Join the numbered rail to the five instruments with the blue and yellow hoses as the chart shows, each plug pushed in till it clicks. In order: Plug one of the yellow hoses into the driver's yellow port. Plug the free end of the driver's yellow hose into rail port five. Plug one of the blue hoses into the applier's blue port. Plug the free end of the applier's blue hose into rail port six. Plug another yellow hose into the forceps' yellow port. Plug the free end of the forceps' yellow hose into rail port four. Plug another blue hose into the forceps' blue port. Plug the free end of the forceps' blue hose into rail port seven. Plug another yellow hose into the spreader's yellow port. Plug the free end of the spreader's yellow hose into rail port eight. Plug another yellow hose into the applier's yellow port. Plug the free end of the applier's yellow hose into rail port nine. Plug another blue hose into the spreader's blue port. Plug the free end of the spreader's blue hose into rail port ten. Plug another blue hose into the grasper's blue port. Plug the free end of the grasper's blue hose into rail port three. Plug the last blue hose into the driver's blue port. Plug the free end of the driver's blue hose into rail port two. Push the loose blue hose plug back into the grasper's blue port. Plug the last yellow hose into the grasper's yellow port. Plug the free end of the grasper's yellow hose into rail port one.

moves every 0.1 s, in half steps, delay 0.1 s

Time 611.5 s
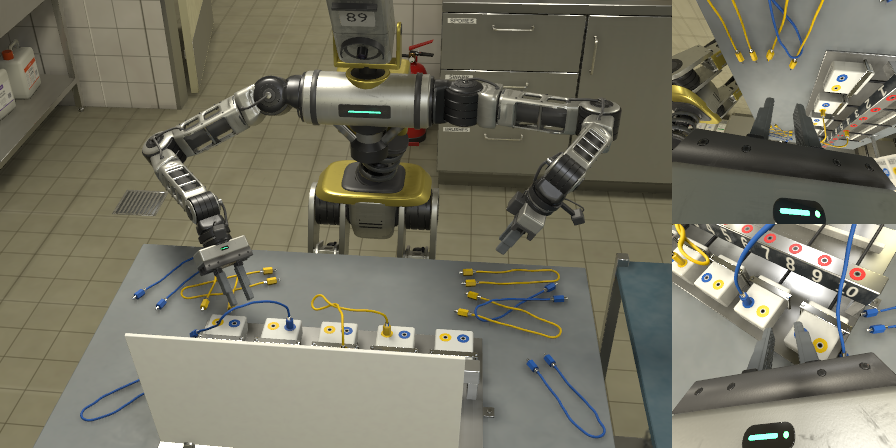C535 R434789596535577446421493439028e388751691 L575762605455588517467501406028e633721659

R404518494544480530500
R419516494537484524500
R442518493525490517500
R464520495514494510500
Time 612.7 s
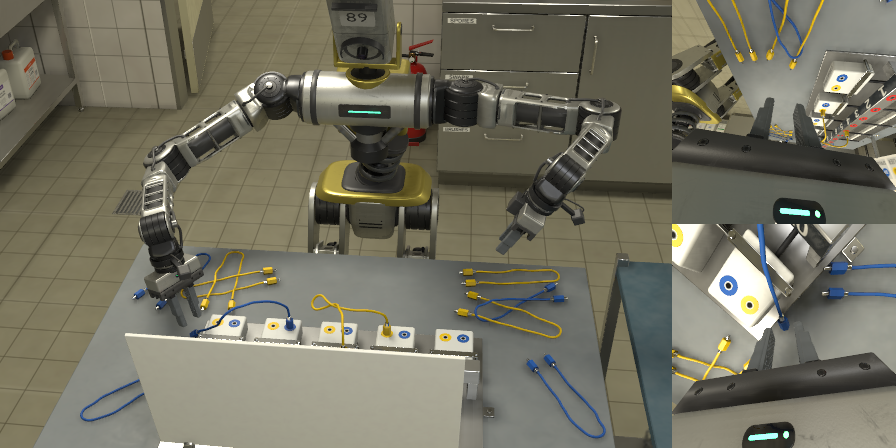C535 R412797593521596481433500426028e393750676 L575762605455588517467501406028e633721659

R505516497499500502500
R509526496
R510532494
R510532492500502500500
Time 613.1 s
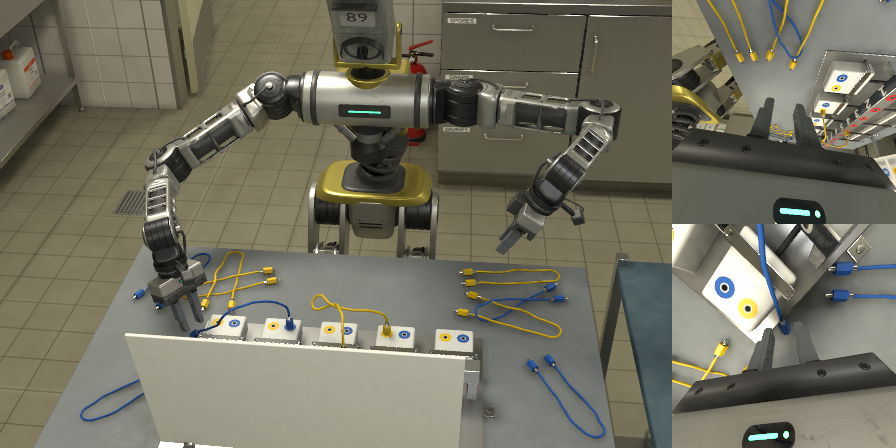C535 R413802593521596481433500426028e394752675 L575762605455588517467501406028e633721659

R508528494
R505522497
R502514499500500500472
hold
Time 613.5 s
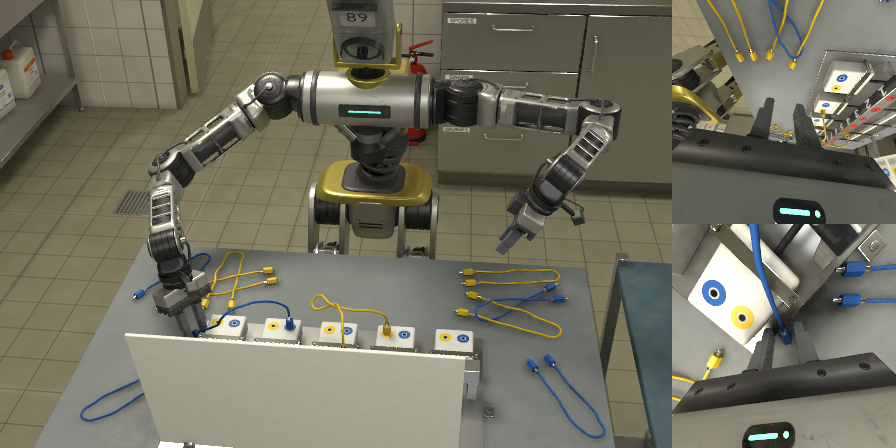C535 R415807592520596481432500427016e395754674 L575762605455588517467501406028e633721659

hold
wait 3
R500494500
R500484500
R505462497499498498500
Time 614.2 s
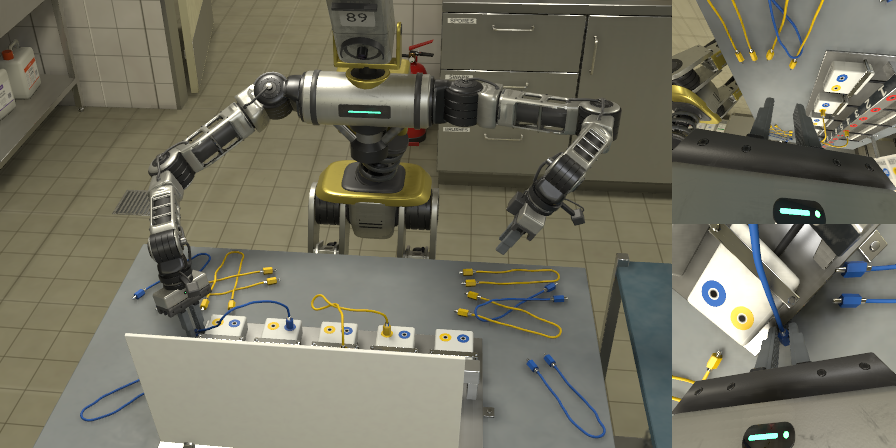C535 R415806592520596481432500427015e395753674 L575762605455588517467501406028e633721659

R512442495496496493500
R520426485493492486500
R530420471490490481500
R540428450489488479500
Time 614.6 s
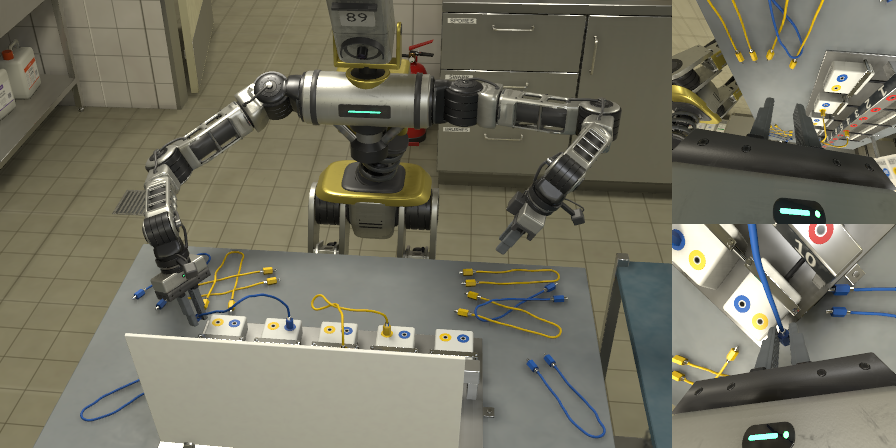C535 R419790588530592477436502423015e395749672 L575762605455588517467501406028e633721659

R547440431488488476500
R555452415486488474500
R561462408486488476500
R574472414484488475500
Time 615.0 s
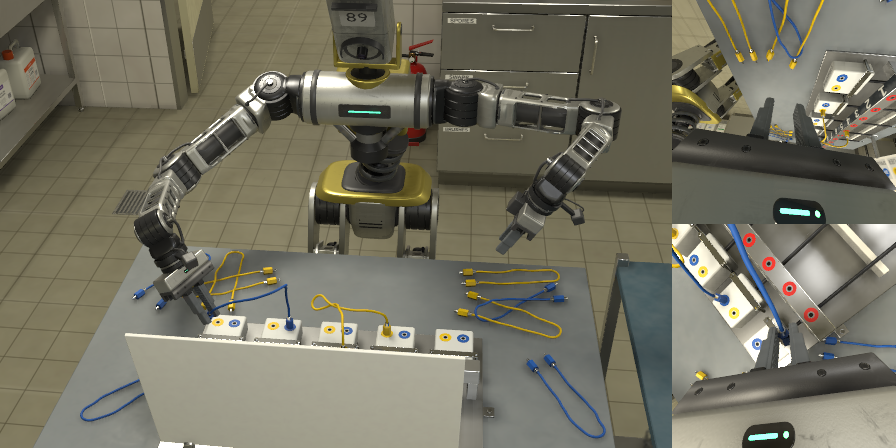C535 R431779571550582473445506417015e405747657 L575762605455588517467501406028e633721659

R586480423482490475500
R599488437482490475500
R610492452482490475500
R618494468482490475500
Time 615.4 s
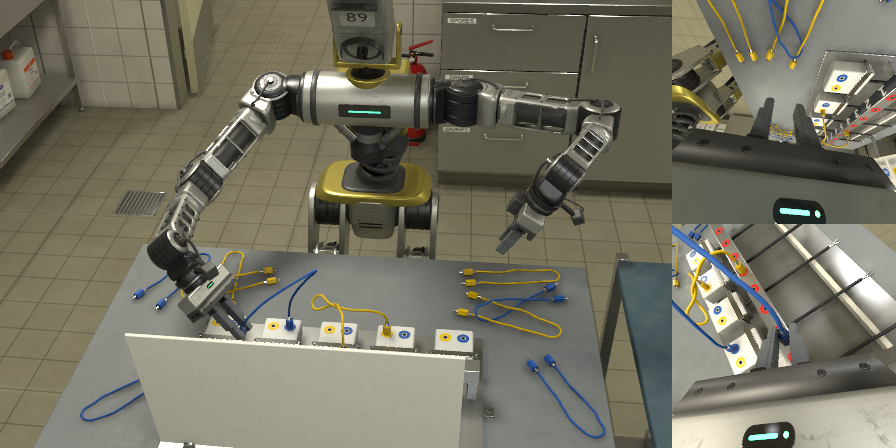C535 R452776556567567468453504412015e419747646 L575762605455588517467501406028e633721659

R618496485483490477500
R606500498483492477500
R589506507487494480500e530548510
R564516508491496485500
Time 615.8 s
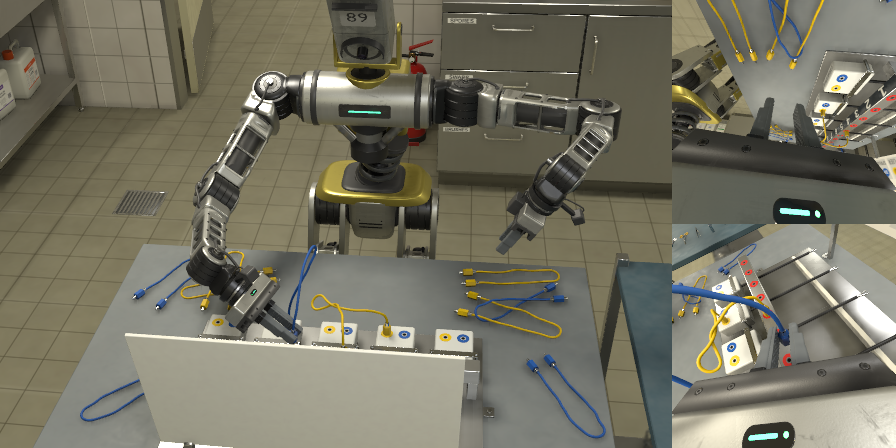C535 R476776555579551466460501409015e427756646 L575762605455588517467501406028e633721659

R540522506494496492500
R518522503497498497500
R504520501
R498514499
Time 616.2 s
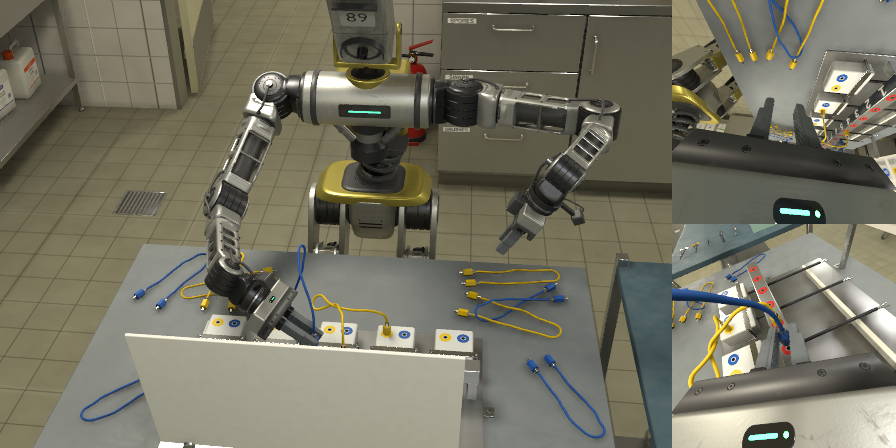C535 R481780556581547465461500408015e429760647 L575762605455588517467501406028e633721659

R500510500
R500504500
hold
hold
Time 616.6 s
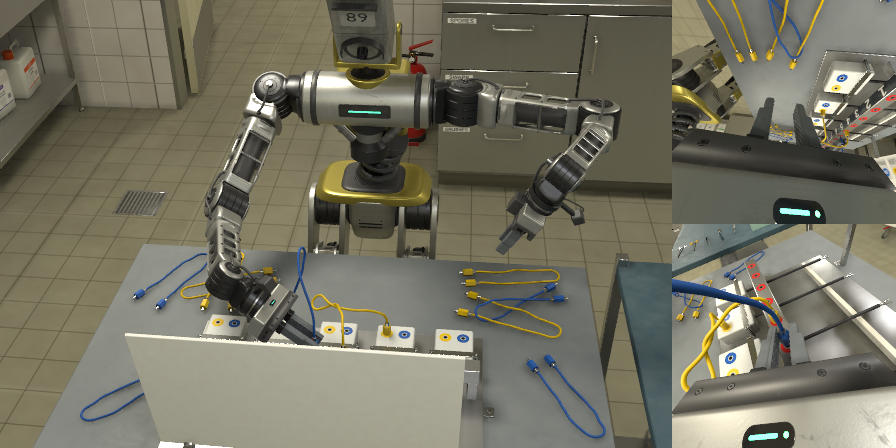C535 R481782556581547465461500408015e430760647 L575762605455588517467501406028e633721659

R500500500
R501502502503500505500
R501506502
R500508500501500502500
R500512500
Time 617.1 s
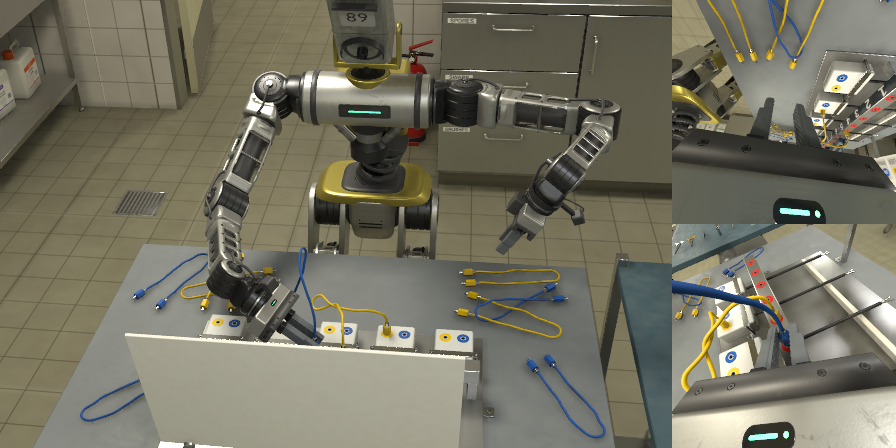C535 R481783556580549466461500408015e430760646 L575762605455588517467501406028e633721659

R500510500
R499512502
R499514502
R498518501
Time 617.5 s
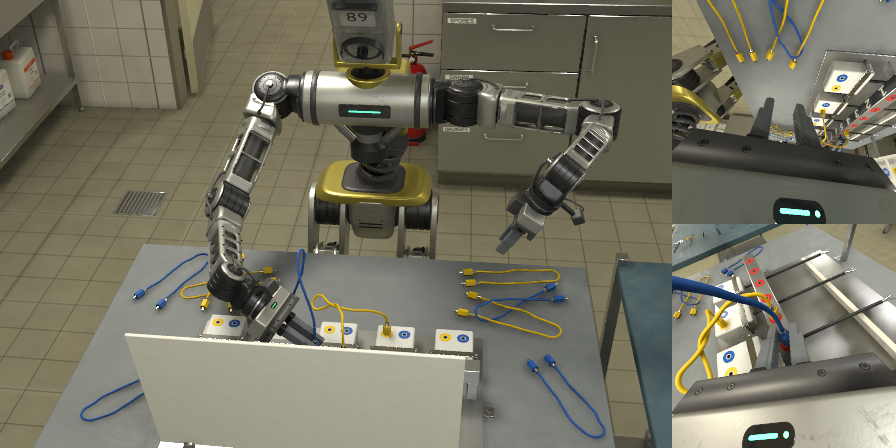C535 R481784556580548466461500408015e430760647 L575762605455588517467501406028e633721659

R498522501
R498524501
R498526501
R498530501
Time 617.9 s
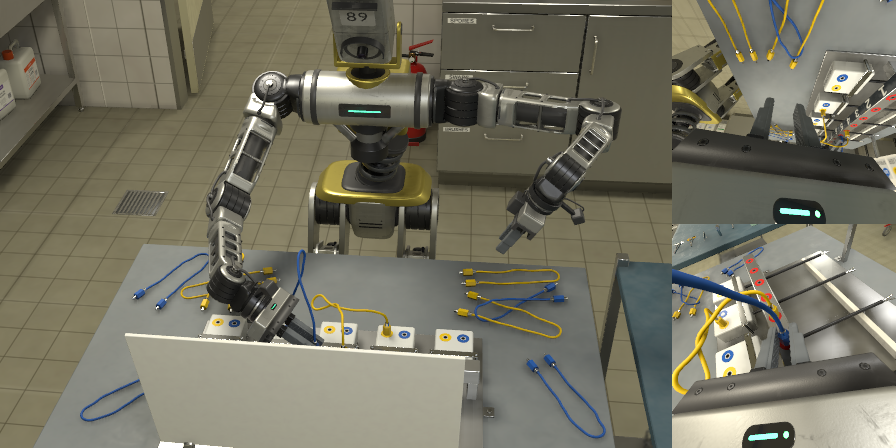C535 R481784556581548465461499408015e430760647 L575762605455588516467501406028e633721659

R498534501
R498538501
R495534503
R495538503505500505500
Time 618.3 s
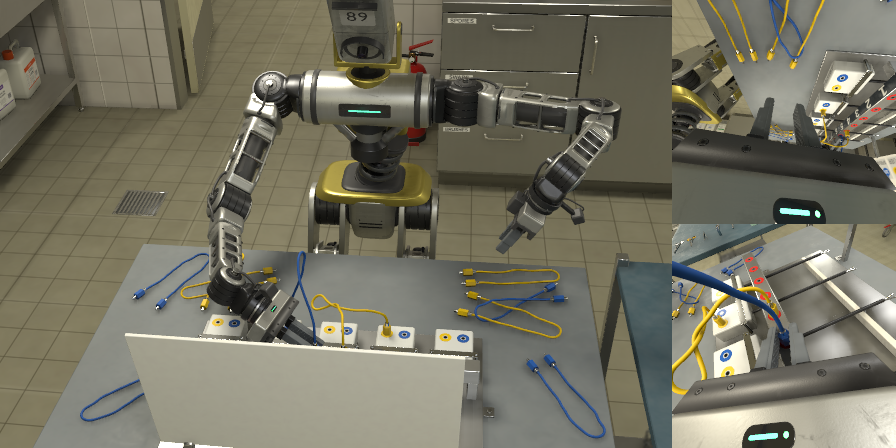C535 R481786556581547465461499408015e431761647 L575762605455588516467501406028e633721659

R495542503
R499504498500500500500
hold
hold
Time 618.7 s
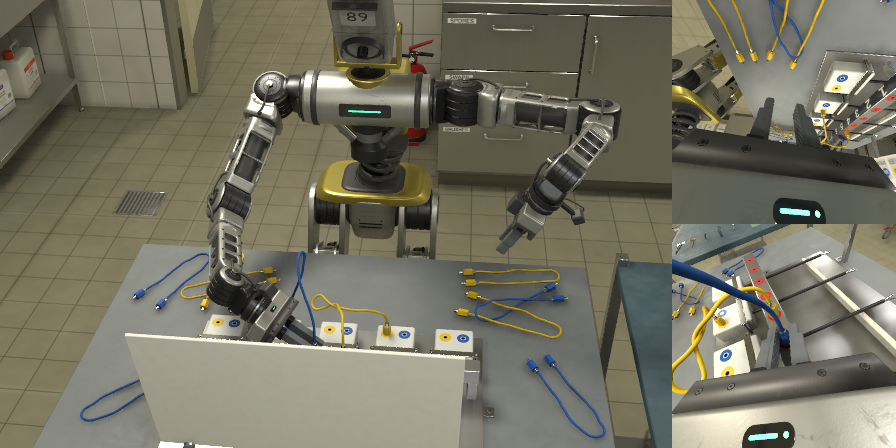C535 R481786556582546466461500408015e431761647 L575762605455588517467501406028e633721659

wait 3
R499508498
R499510498
hold
R499512498
hold
hold
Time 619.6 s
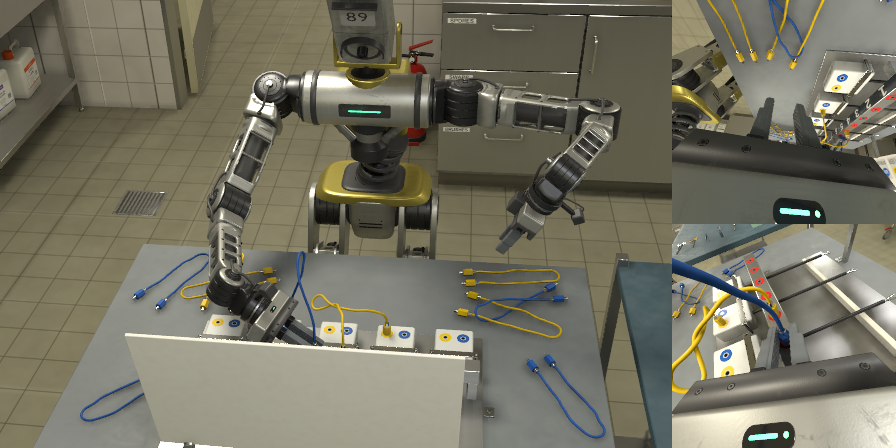C535 R481785556582546465462499408015e431761647 L575762605455588517467501406028e633721659

R499508498 L498512508500496500500
R499504498501502502513 L497526520500492500500
L497546536500484500500
R499500498500500500500 L494564554499476502500
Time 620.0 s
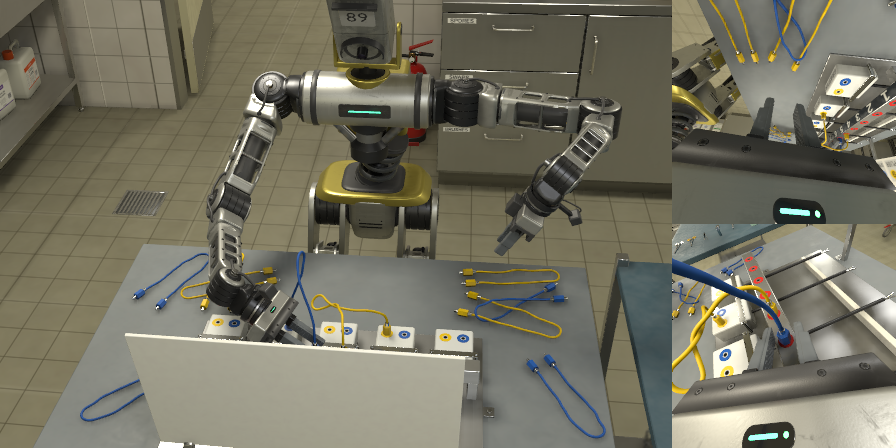C535 R481786556581547465461500408028e430761647 L575768609454588513474501404028e636722665

R491492504 L495580569499472502500
R481486510 L495586575499470502500
R463476515 L492584570499472502500
R449460520 L492576562499478502500
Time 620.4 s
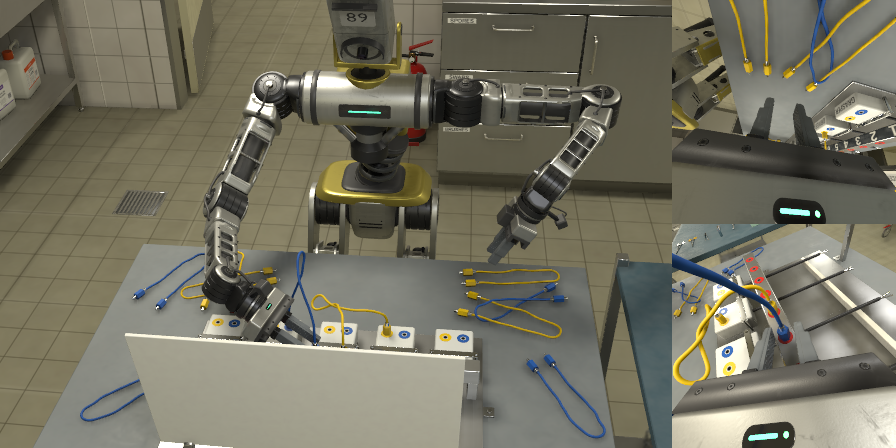C535 R477783558581547465461500408028e427761649 L573786625451587502495500400028e639722682

R440446524 L492560546499486502500
R437436527 L493544527500492500500
R435428527 L493530513
R437424527 L493520504
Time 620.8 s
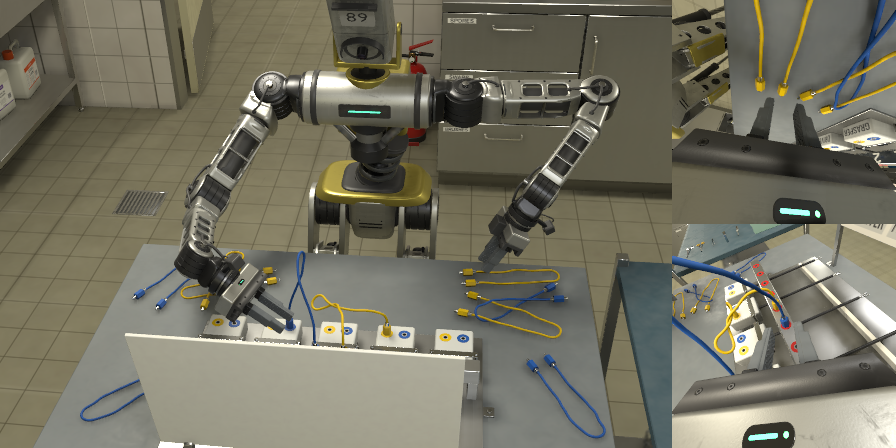C535 R463769563581547465461499408028e416757653 L572797632450587499503500400028e640721685

R439424528 L496514501
R443430529504502499500 L498508499
R449440530517508498500
R456452536528512495500
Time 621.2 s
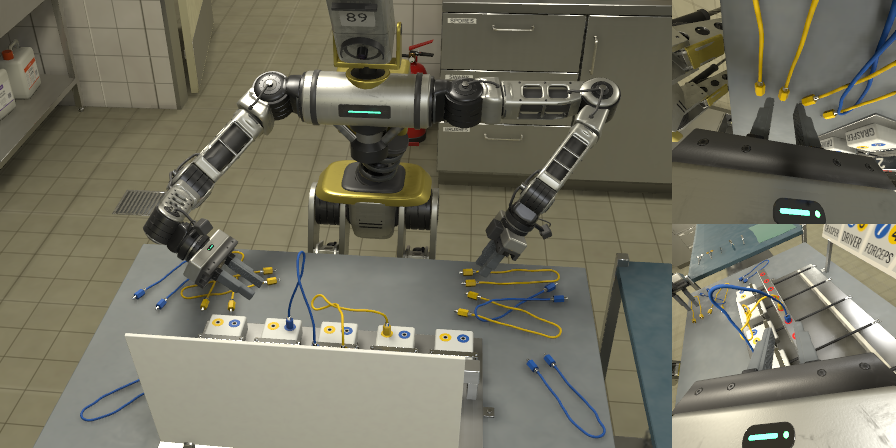C535 R450754570580548465458505409028e407751657 L571799632450587499503500400028e639722684

R465464540541520492500
R472476544551526493500
R477482548558530492500
R477482548560532493500
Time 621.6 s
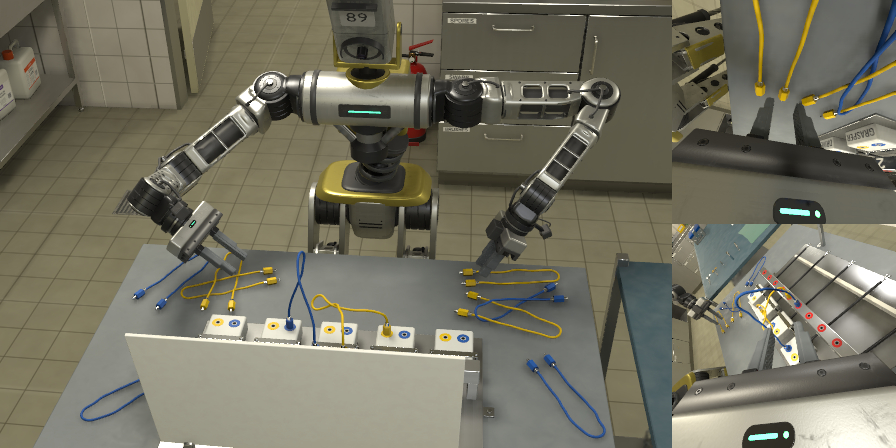C535 R443747580577556470444538427028e400747662 L571799632450587499502500400028e639722684

R477484550559534495500
R477484550559534495500e480484520
R477482548557536494500
R479482548557538496500
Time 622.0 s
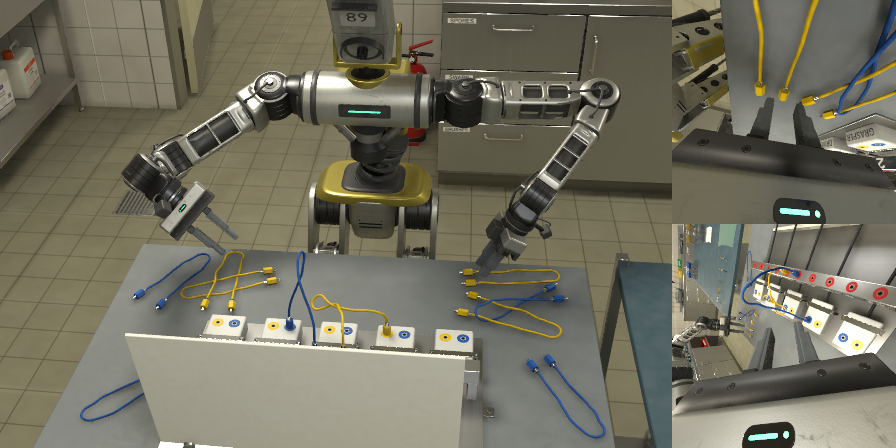C535 R438743591573565477432566468028e395742667 L571799632450587499502500400028e639722684

R477484550556540498500
R477486548556542500500
R478490546553542501500
R480498544551542501500
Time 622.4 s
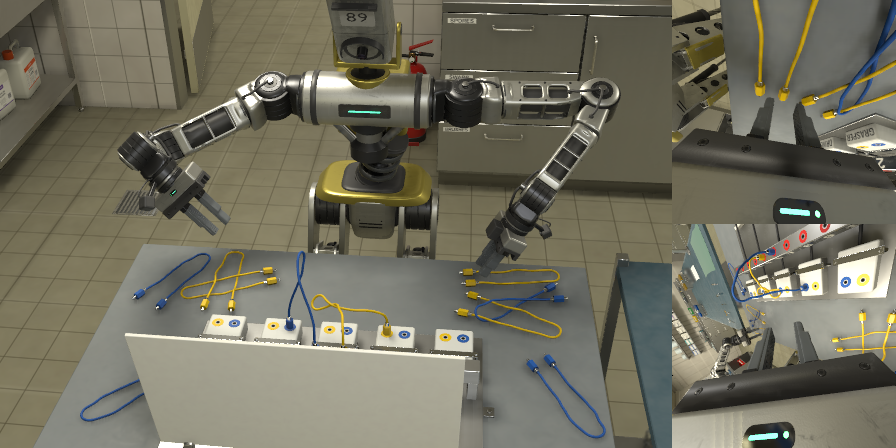C535 R433741601567573484430569519028e390737672 L571799632450587499503500400028e639722684

R481510543549542502500
R479522540549544502500
R479532540548546504500
R482536539548548506500
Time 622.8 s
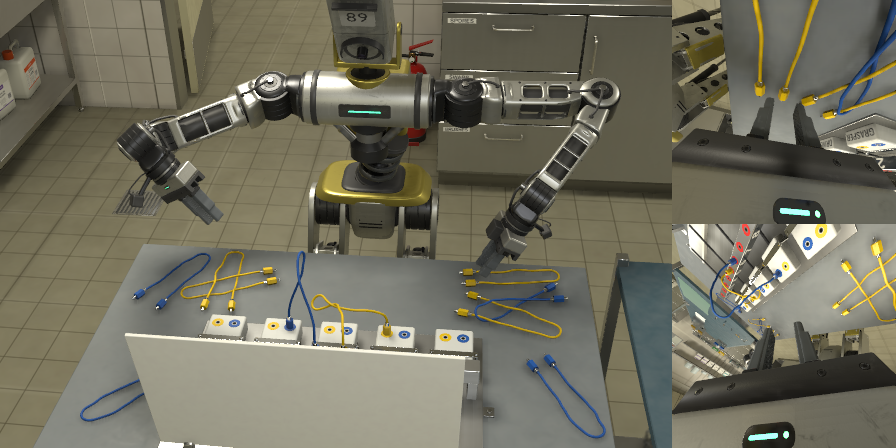C535 R429745611561579490443551565028e387735679 L571799632450587499502500400028e639722684

R482538539546550508500
R480540538546550508500
R479540540543550509500
R481540541541548511500
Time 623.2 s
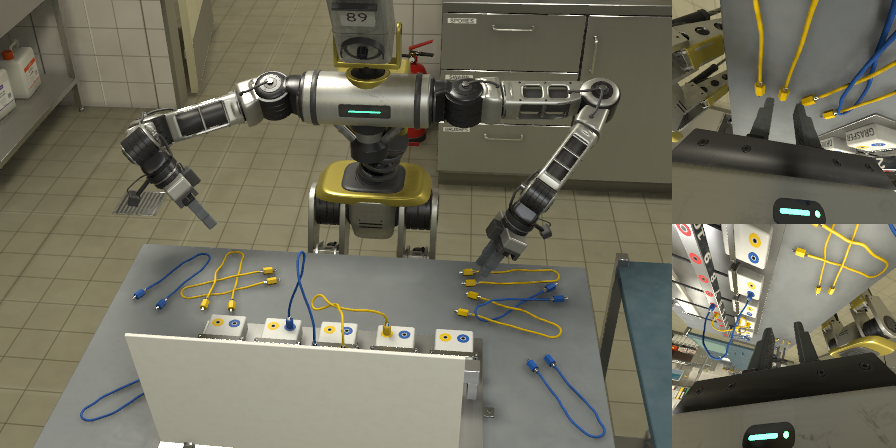C535 R424754619553585497473521594028e384734687 L571799632450587499502500400028e639722684

R482538539533540509500
R483536535525530507500
R487528528515518504500
R491518518508510502500
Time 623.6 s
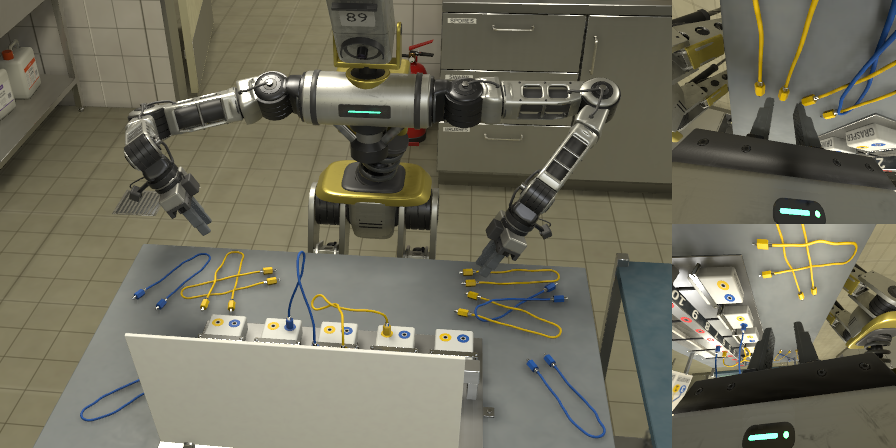C535 R421761627548587502496501600028e382732695 L571799632450587499502500400028e639722684

R496508509
R499502504
hold
hold
L496508499
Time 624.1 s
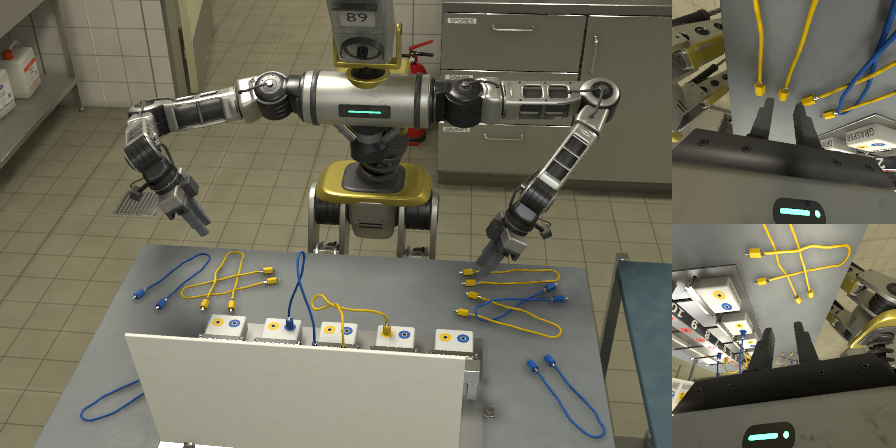C535 R420762628548588502497499600028e382731696 L571799632450587499503500400028e639722684

L492518500
L487528501
L485536500
L485536500
